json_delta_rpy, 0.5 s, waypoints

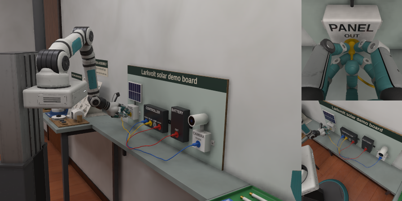R 331 586 102, 74 47 -47, -1 -70 -71, 17, tips 0 -20 146, 19 -6 147, 5 8 142, 13 -17 93, -9 -2 142. Base. Camera 492 -1299 567, 0 98 -19, 100 0 1

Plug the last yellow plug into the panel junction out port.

{"arm": {"position": {"x": -4.5, "y": -2.9, "z": -2.9}, "rotation": {"roll": 0.3, "pitch": 0.2, "yaw": -0.3}, "grip": 0.10, "thumb": {"thumb_x": 0.0, "thumb_y": -0.1, "thumb_z": 0.0}, "index": {"index_x": 0.1, "index_y": -0.2, "index_z": 0.0}, "middle": {"middle_x": -9.3, "middle_y": -10.6, "middle_z": -8.1}, "ring": {"ring_x": 0.0, "ring_y": 0.1, "ring_z": -0.1}, "little": {"little_x": 16.0, "little_y": 4.7, "little_z": -10.8}}, "base": {"forward": 0.5, "left": -0.4, "turn_left": 0.0}}
